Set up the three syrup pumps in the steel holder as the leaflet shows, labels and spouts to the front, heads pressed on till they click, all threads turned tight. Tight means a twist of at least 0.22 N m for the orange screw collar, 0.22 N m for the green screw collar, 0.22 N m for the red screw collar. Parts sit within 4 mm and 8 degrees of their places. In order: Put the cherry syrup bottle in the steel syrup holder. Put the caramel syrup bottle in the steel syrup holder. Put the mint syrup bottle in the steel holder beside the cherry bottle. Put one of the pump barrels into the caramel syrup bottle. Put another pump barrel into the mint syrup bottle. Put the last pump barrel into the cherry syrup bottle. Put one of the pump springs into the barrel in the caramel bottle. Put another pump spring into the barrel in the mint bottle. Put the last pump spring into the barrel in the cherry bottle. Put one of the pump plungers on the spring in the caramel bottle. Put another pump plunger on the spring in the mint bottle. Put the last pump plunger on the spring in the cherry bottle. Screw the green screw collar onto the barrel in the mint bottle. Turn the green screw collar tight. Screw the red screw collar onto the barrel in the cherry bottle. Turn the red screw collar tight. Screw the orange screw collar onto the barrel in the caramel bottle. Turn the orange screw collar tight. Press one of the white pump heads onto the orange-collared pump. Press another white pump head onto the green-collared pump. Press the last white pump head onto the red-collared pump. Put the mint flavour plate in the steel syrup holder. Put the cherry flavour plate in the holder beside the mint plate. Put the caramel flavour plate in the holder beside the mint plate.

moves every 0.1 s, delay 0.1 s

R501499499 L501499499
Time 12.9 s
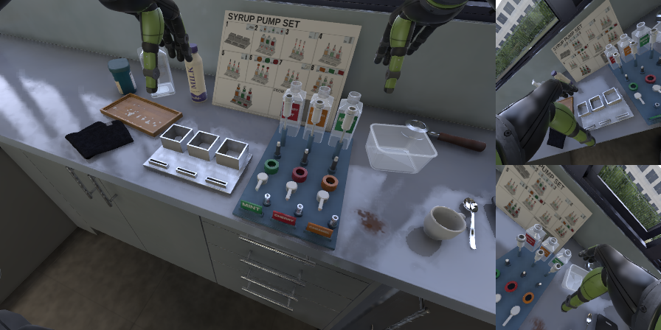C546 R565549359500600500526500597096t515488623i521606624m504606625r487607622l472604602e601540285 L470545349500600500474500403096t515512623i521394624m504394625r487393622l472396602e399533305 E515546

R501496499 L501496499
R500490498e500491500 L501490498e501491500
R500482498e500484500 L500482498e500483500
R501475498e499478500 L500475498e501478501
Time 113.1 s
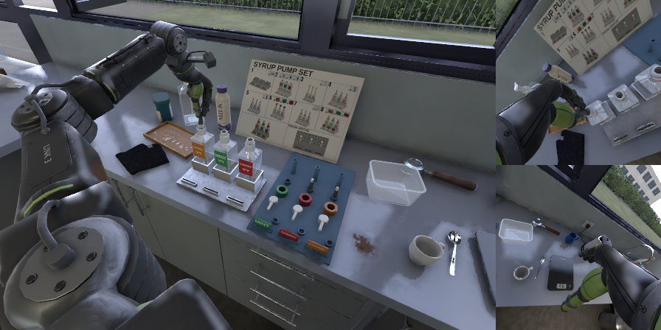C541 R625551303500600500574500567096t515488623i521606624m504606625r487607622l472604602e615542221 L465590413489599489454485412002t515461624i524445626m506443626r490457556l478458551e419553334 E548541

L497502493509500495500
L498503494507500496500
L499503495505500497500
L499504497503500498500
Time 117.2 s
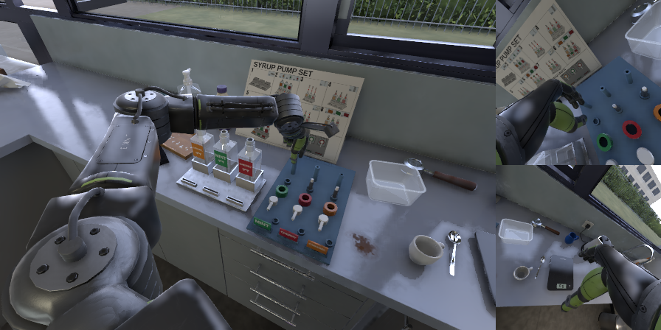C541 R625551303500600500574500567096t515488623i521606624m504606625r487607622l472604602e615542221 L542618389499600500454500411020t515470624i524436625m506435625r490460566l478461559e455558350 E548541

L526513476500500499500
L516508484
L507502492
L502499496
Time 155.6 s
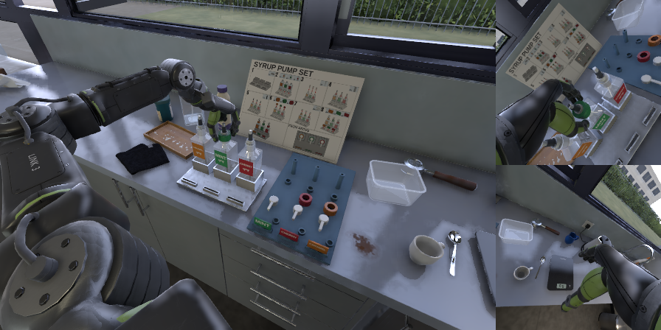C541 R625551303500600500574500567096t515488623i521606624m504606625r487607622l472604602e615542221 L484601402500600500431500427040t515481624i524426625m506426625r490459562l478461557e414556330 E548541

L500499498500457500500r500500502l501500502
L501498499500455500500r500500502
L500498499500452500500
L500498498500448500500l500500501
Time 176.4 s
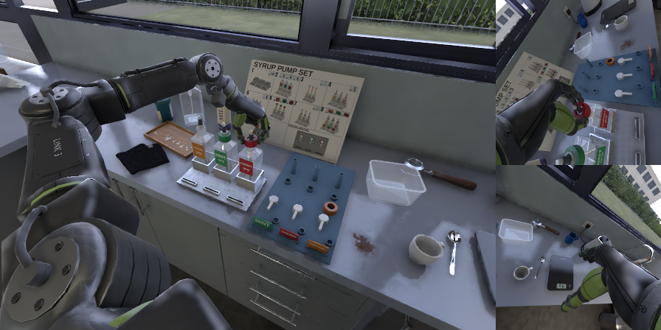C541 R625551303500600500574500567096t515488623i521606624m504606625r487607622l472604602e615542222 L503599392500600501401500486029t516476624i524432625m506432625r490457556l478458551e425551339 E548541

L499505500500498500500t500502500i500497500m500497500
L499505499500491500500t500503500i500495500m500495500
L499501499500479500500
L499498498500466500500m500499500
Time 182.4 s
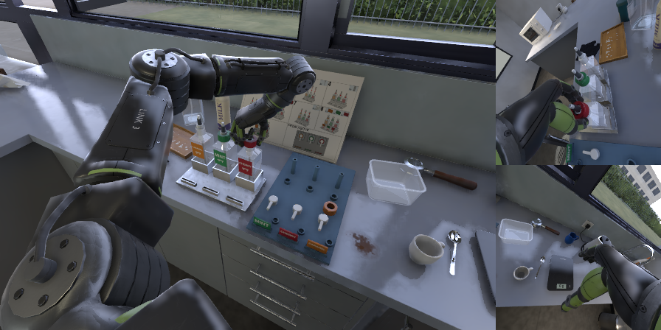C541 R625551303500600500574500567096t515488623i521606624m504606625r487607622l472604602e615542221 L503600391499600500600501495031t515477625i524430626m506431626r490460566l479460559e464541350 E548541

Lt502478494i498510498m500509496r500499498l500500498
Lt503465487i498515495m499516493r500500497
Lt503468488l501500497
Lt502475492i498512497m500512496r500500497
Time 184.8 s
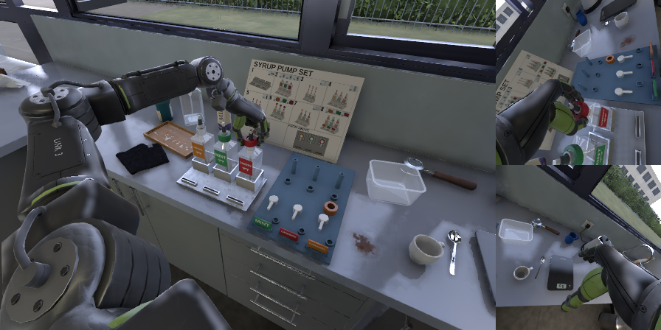C541 R625551303500600500574500567096t515488623i521606624m504606625r487607622l472604602e615542221 L503600392499600501401499487030t516476624i524431625m505431625r490457556l478458550e425551338 E548541

L500501498499494500500t500503500i501496500m500496500
L499501498499486500500t500503500i500495500m500495500
L499499498499473500500t500503500i500497500
L500498498500463500500i500501500m500500499
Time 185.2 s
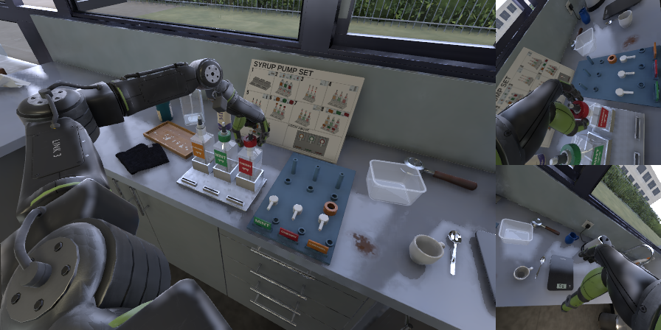C541 R625551303500600500574500567096t515488623i521606624m504606625r487607622l472604602e615542221 L503601392499600500406499466038t516479624i524426625m505426625r490457556l478458550e422553336 E548541

L500498498500459500500t500502500i500501500m500501500r500502504l500501503
L500498498500458500500m501500500r500501503
L500498499501458500500t499500500r500502507l501502506
L500498499501456500500r500501504l500501503
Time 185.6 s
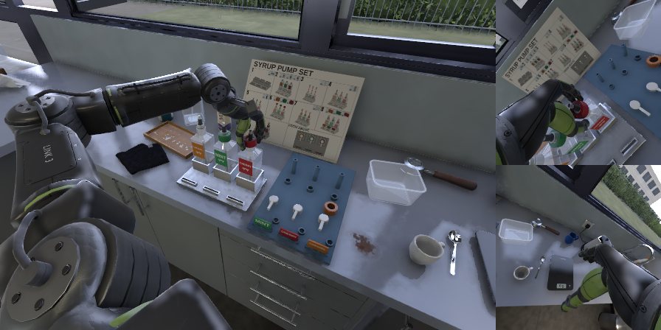C541 R625551303500600500574500567096t515488623i521606624m504606625r487607622l472604602e615542221 L503601391499600500442499418039t516481624i524427625m506427625r490458560l478460554e421553335 E548541

Re499499501 L500499499500454500500r500500504e520487513
L500499498500450500500r500500502l500500502
L500496499501447500500r500500502
L500498498501446501500r500500502e547479521
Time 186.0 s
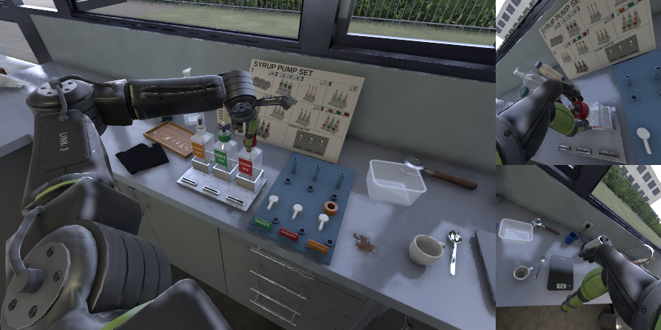C541 R625551303500600500574500567096t515488623i521606624m504606625r487607622l472604602e615541221 L503601391500600500510500401039t515480624i524427625m506426625r490459564l478460557e431548342 E548541

L500498498500445501500r500500502l501500502
L500498498500446500500r500501501
L500499498500445500500r500501501e550490512
L500499498499446501500
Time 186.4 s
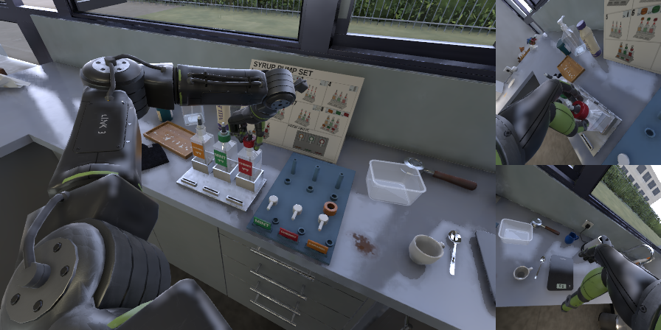C541 R625551303500600500574500567096t515488623i521606624m504606625r487607622l472604602e615541221 L502601391500600501579500439039t515480624i524427625m506426625r490460566l479460559e451542348 E548541

L501498497499447501500t500498500i500502500m500502500
L501498497500460500500t500495500i500505500m500510500e532499503
L500498498500478500500t500495500
L499498498500496500500t500495500i500505500m500504500
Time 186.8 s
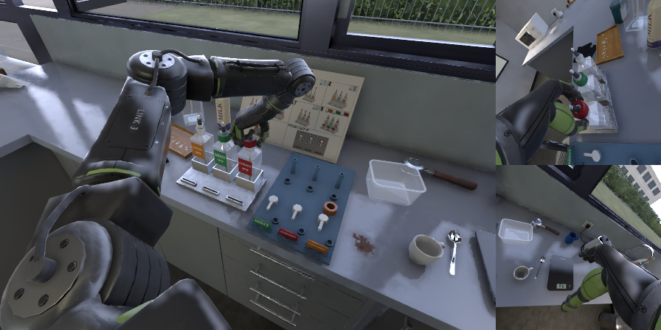C541 R625551303500600500574500567096t515488623i521606624m504606625r487607622l472604602e614541221 L503601391499600500600501492032t515479625i524431625m506432626r490460566l479460559e463541350 E548541

L499499498500510500500t500500499i499505500m500498500
L499499499500528500500t500496499i499501500m500503499
L500499499500544500500t502482496i499507498m500511497r500500498l500500499
L499499499500553500500t503469491i498513496m499515495r500500497l500500497e460498493
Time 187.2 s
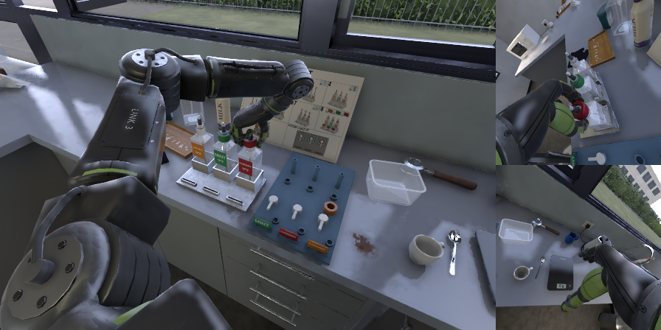C541 R625551303500600500574500567096t515488623i521606624m504606625r487607622l472604602e615541221 L502601391499600500590501456031t515478624i524432626m506433625r490460566l479460559e456541349 E548541

L499499499500555500500t504462486i498518494m499518492
L499499498500555500500r500500497l501500498
L500499498500555500500m500519492r500500497l501499498
L500500499500556500500t503465487m500518493l501499498
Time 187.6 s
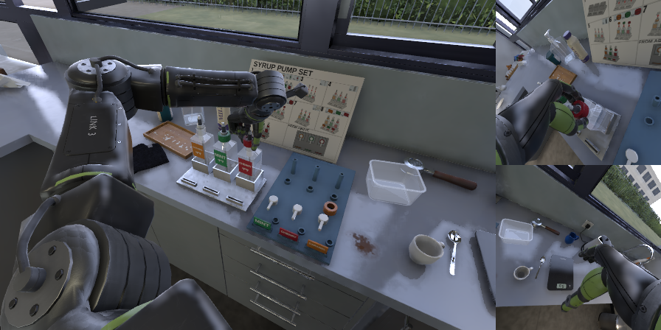C541 R625551303500600500574500567096t515488623i521606624m504606625r487607622l472604602e615541221 L503601391499600500529500404028t515476624i524433625m506433625r490460562l479460556e436545344 E548541

L500500500500556500500t502467488i497516495m499517493r500500497l500500498
L499500499500552500500t502469489i497515495m499516493l500500498
L499500499500547500500t502471491i497514496m499515494r500499497l500500498
L499501500500545500500t502473491l500499498
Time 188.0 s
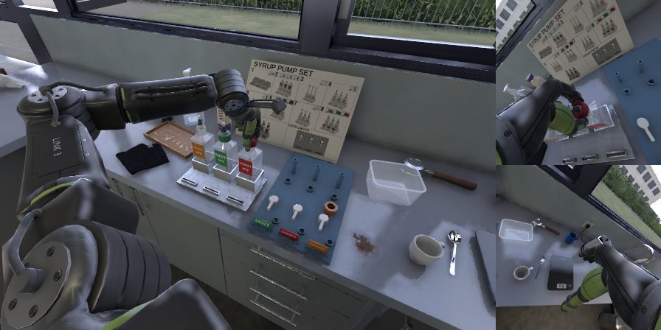C541 R625551303500600500574500567096t515488623i521606624m504606625r487607622l472604602e615541221 L503601391498600501453500412029t515476624i524433625m506433625r490460559l479460553e422552336 E548541

L500501500499543499500t502473492i498513496m499514495r500499498l500499498
L499501500499541499500t501474492r500499498
L499501500499541500500l500499499
L499501500499542500500r499499499
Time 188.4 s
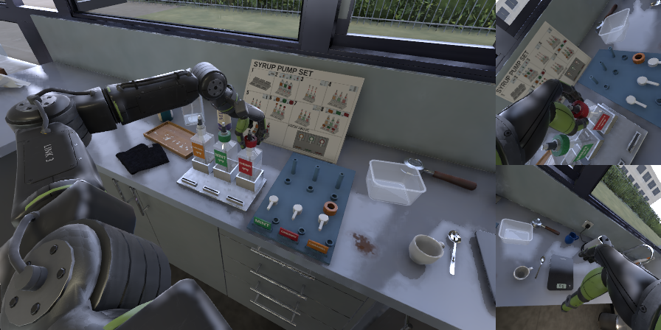C541 R625551303500600500574500567096t515488623i521606624m504606625r487607622l472604602e615541221 L503601392498600501410499456029t515476624i524432625m506433625r490458556l478458551e421553336 E548541

L500500499499536499500t500484496i499508498m500509497r500499500
L500500499499519499500t500497500i500501500m500502500r500500501l500501500
L500500499499504500500t500502500i500498500m500498500
L500500499499494500500t500503500i500496500m500496500r500501500
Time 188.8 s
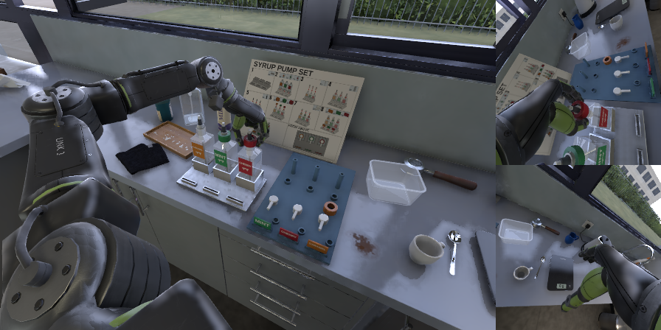C541 R625551303500600500574500567096t515488623i521606624m504606625r487607622l472604602e615541221 L503601392499600501401499487032t516479625i524431625m506432626r490458557l478459551e425552338 E548541

L499500498500485500500t499504500i500494500m500493500r500501501l501500501
L499500498500472500500i500495500r500501502l501501503
L500498498500462500500t500501500r500501506
L500498498500458499500t500499500i499500500m501500500l500502506
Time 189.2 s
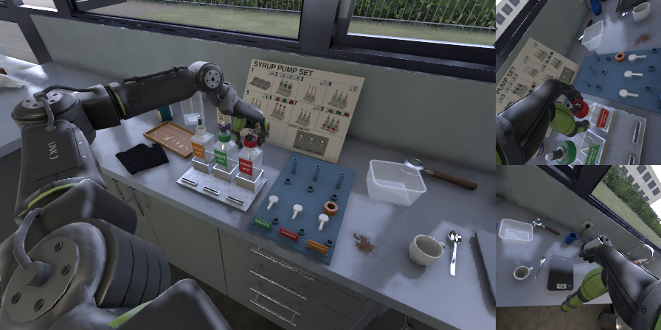C541 R625551303500600500574500567096t515488623i521606624m504606625r487607622l472604602e615541221 L503602392499600500413499452041t515482625i524425625m506426626r490460559l479460553e421553335 E548541

L500498498500458499500i500501500
L500499498500458500500r500500502
L500498499500456500500r500500502l501500502
L500498499501453500500e522488513
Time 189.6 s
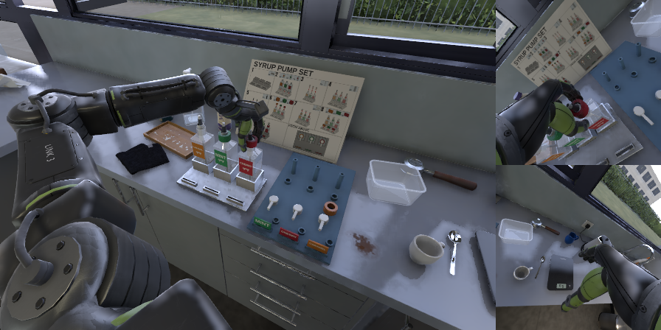C541 R625551303500600500574500567096t515488623i521606624m504606625r487607622l472604602e615541221 L503602391500600500458500409039t515481625i524426625m507426626r490460564l479461558e422553336 E548541

L500498498501451500500r500500502l500500501
L501498498501447501500e540480521
L500499498500446501500
L500497499500446501500e549482518
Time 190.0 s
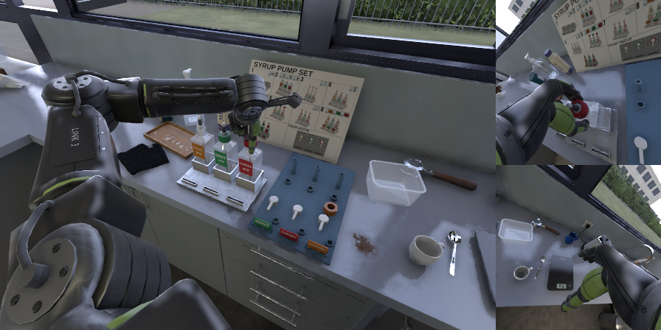C541 R625551303500600500574500567096t515488623i521606624m504606625r487607622l472604602e615541221 L503601391500600501532501405039t515481625i524426625m507426626r490460566l478461559e436546344 E548541

L500498498500446500500
L500498498500445500500
L500499497499446501500e548496509
L501499497499447501500t500496500i500504500m500504500e546493505
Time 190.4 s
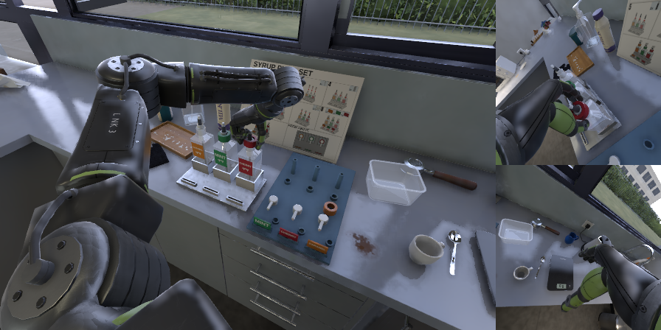C541 R625551303500600500574500567096t515488623i521606624m504606625r487607622l472604602e615541221 L502602391500600501590500457039t515481625i524426625m507426626r490460566l478461559e456542350 E548541

L501498498500461500500t500494500i500505500m500506500
L500497498500478500500i500505500m500506500
L499498498500491500500t500499500i500505500m500503500
Lt500489498i499505499m499505498
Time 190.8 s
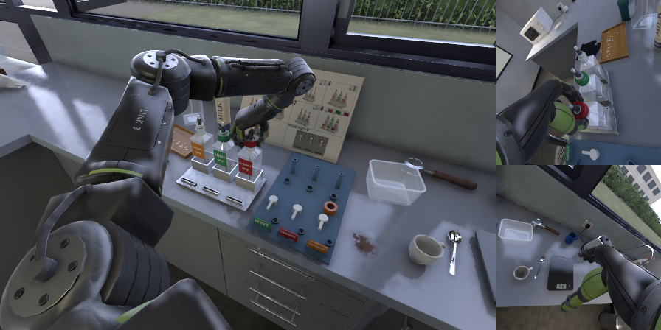C541 R625551303500600500574500567096t515488623i521606624m504606625r487607622l472604602e615541221 L503601391499600500600501495032t515478625i524431626m507431626r490460566l478461559e464542350 E548541

Lt502474492i499511497m499511495r500500497l501499498
Lt504462485i498516494m499517492
Ll501499497
Lt503469488i497517495m500517494r500500497
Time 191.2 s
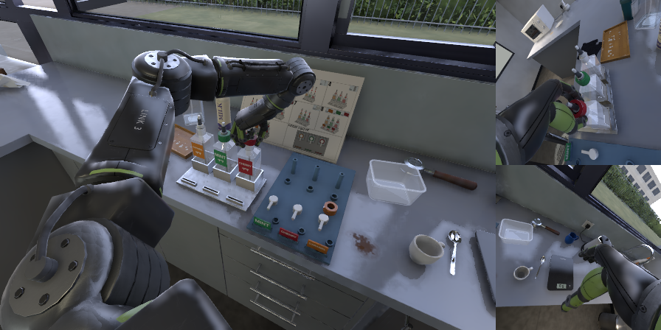C541 R625551303500600500574500567096t515488623i521606624m504606625r487607622l472604602e615541221 L503601391499600500600501495023t516471623i524433625m506434624r491460563l479460557e464542350 E548541

L500498498t503470488i497517495l500500498
L500498498500506500500t502472489m500516494r500500497l500500498e499496499
L500498498500515500500t502474490i498514496m499513495r499500497l500500498
L499499498500530500500t501477493i498511497m499511496l500499498
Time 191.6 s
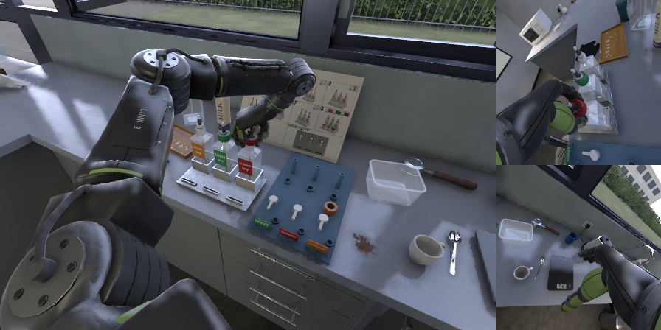C541 R625551303500600500574500567096t515488623i521606624m504606625r487607622l472604602e615541221 L503601391499600500599501485023t516472624i524433625m506434625r490460560l479460554e463540350 E548541

L499499499500545500500t501480494m500510497r500499497l500499498
L499499499500553500500t498482494i499511497m500508497r500499498l500499498e459499493
L499500499500555500500t494483495i499511497m501505498l500499498
L499500499499556500500t497485495m501500500r500499499
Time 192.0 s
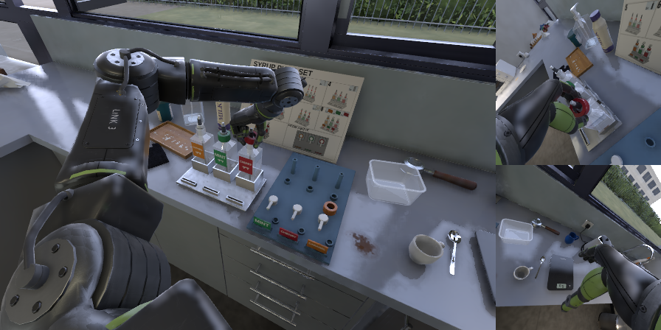C541 R625551303500600500574500567096t515488623i521606624m504606625r487607622l472604602e615541221 L502601391499600501564501423017t514469623i524432625m506442622r490459557l478459552e446541347 E548541

L500500500499556500500t502488497i499513497m500502500
L501500500500547500500t504493499i500506499m500501500r500498499
L502499498500535499500t503500501i500502500m500500501
L503499497500530499500t502503501i500501500m500498501
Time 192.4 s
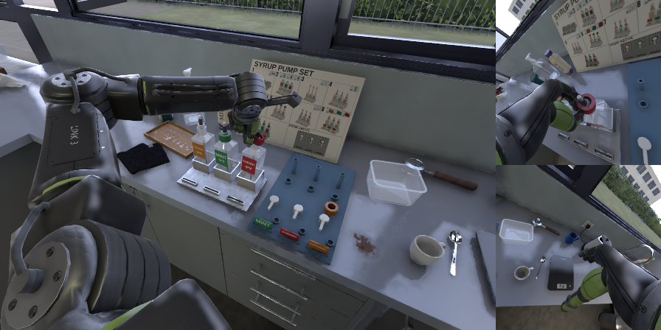C541 R625551303500600500574500567096t515488623i521606624m504606625r487607622l472604602e616541221 L502601392499600500500500400005t515460621i523438624m506442623r490457556l478458551e430548341 E548541

L504499497500528500500t501506501i501501500m500497501
L505500496500523500500t500506502i501500500m500497501r499500501l500500501
L505500495499515499500t500506502r500501502l501501502
L499498498500494500500r500501503l501501503
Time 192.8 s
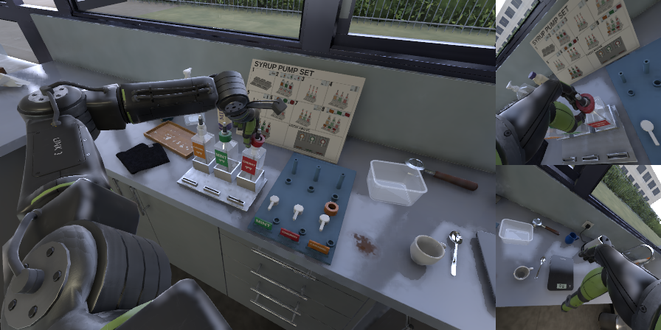C541 R626551303500600500574500567096t515488623i521606624m504606625r487607622l472604602e616542220 L502602392499600501469501405016t515467623i523434625m506439624r490458557l478459552e424551337 E548541

Lr500501503
Lt500499500i500504500l500501502
Li500503500m500501500r500500502
hold
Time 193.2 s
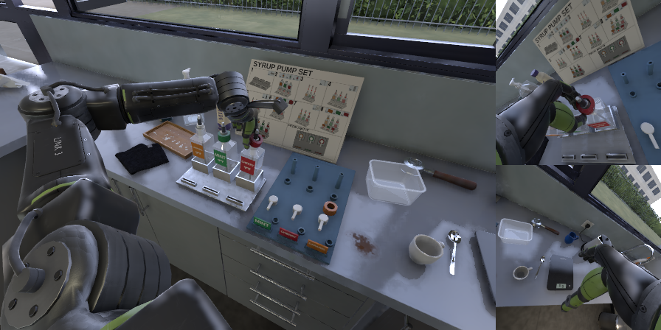C541 R625551303500600500574500567096t515488623i521606624m504606625r487607622l472604602e615541221 L501601392499600502477502403016t515468624i523435626m506439624r490459560l478460555e424551338 E548541

Lt500499500r500500501
Lt500501500i500502499m500499500r500501501l501500501
Lt500503501i500501500m500497501r500501505l501501504
hold
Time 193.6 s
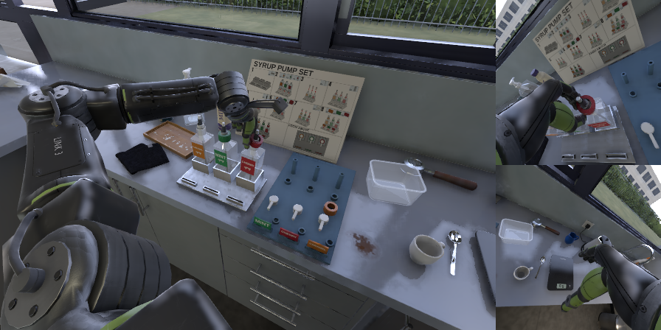C541 R625551303500600500574500567096t515488623i521606624m504606625r487607622l472604602e615541221 L502601392499600502478501403017t515469624i523436625m506438625r490459562l479461556e424551338 E548541

Lt500501501m500499501l500500503
L500498498500508500500t500499500i501502500
L500498498500518501500
L500499499500516500500i501503499
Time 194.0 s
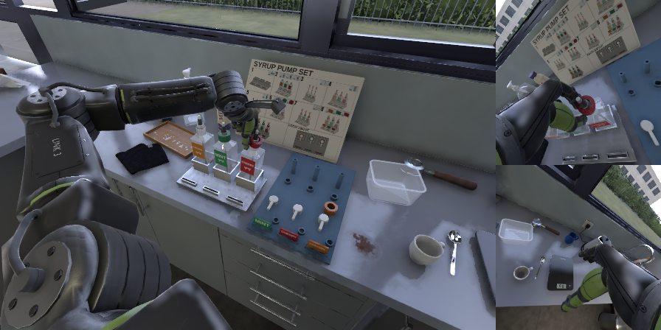C541 R625551303500600500574500567096t515488623i521606624m504606625r487607622l472604602e615541221 L501601392498600501466501406019t515470625i524435626m506437626r490459566l479461559e423552337 E548541

L501499498500507500500i500503499
L501498497500502500500i500503499
L502498497
hold
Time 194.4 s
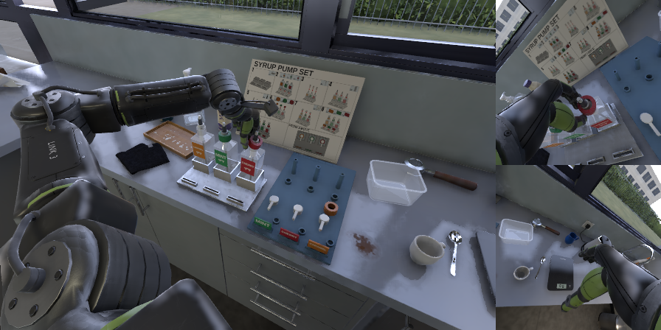C541 R625551303500600500574500567096t515488623i521606624m504606625r487607622l472604602e615541221 L501601392498600501460501408017t515470625i524437625m506437626r490459566l479461559e422552336 E548541

hold
L501498497500511500500
L501498497500520500500
L501498497500515500500
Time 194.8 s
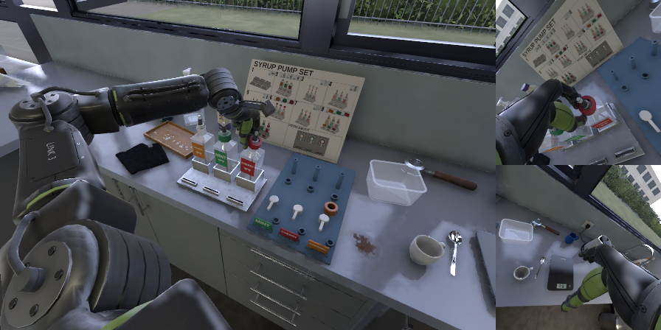C541 R625551303500600500574500567096t515488623i521606624m504606625r487607622l472604602e615541221 L502601392498600502447500415018t515470625i524437625m506437626r490459566l479461559e421553335 E548541

L500498498500506500500
Lt501499500
hold
hold
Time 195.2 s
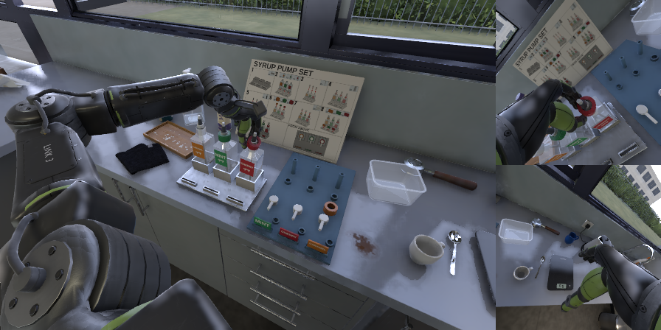C541 R625551303500600500574500567096t515488623i521606624m504606625r487607622l472604602e615541221 L501601392498600502443500418018t515470625i524437625m506437626r490459566l479461559e420553335 E548541

L502500497499507499500i499502500
R500499498 L503500496498516499500t501498499
L503500496498523499500
L502500497499527500500i500502499
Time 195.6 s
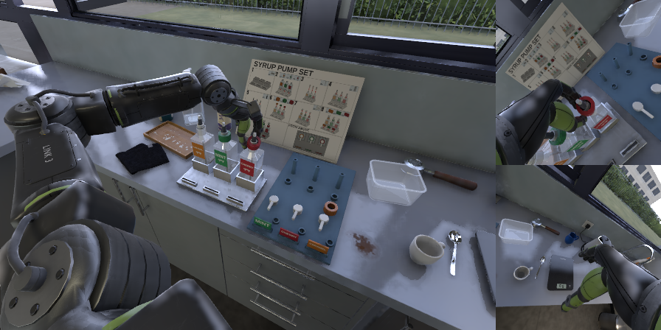C541 R625551303500600500574500567096t515488623i521606624m504606625r487607622l472604602e615541221 L502602392499600500427499431018t515470624i523437626m506437626r490459566l479461559e420554335 E548541

L501500497500528500500
L501499498500528500500
L501499498500528500500t501497500
L500499498500527500500
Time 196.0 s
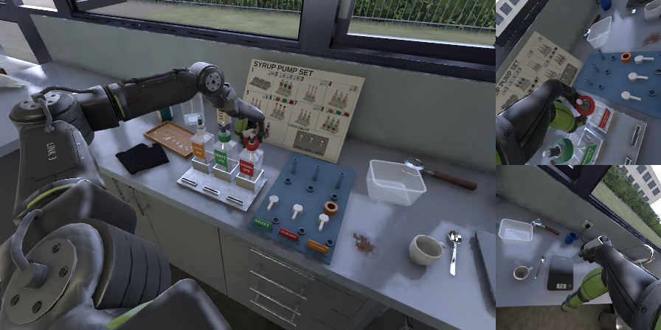C541 R625551303500600500574500567096t515488623i521606624m504606625r487607622l472604602e615541221 L503602392499600500406499466017t515469624i523437625m506437626r490459566l479461559e422553336 E548541

L499498498500520499500
L499498497500512499500t500506500i501496500m500494500
Lt500512500i501490499m500489499
L499498496500501501500i501488499m500490500
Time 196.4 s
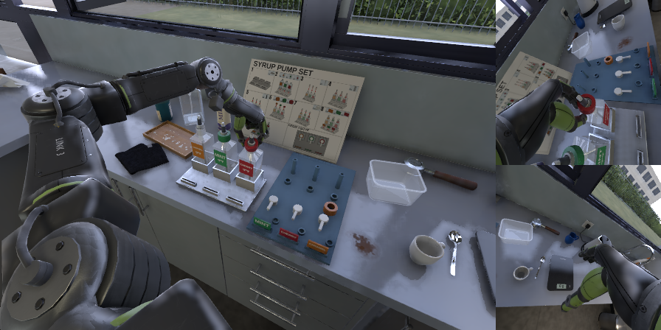C541 R625551303500600500574500567096t515488623i521606624m504606625r487607622l472604602e615541220 L503602392500600500401500486026t515473624i524432625m506432625r490459566l479461559e425552338 E548541

L499499497500495501500t500507500
L500499499500488500500i500498501
L500499499500476500500
L499499499500465500500
